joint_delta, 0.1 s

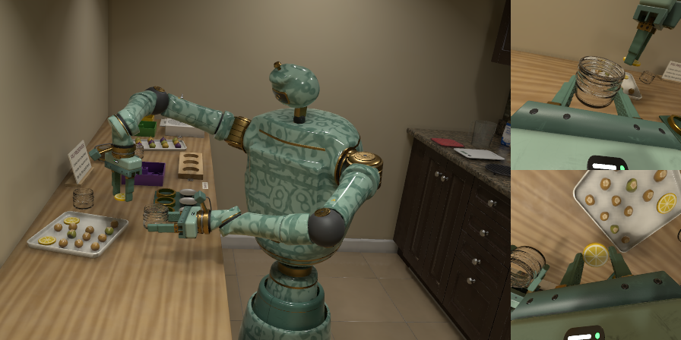R joints 126 43 -115 88 140 -103 69, 546 -276 1028, 0 -1 -100, 5 -100 1, 46. L joints 90 18 -104 104 -10 -43 -64, 544 -126 994, 62 -78 -12, -78 -62 1, 63. Torso joints 279. Base. Camera 1347 852 1596, -74 -59 -32, -65 76 10

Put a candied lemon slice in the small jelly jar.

R527442508486549481546499 L500500500501500500500490 B500500500
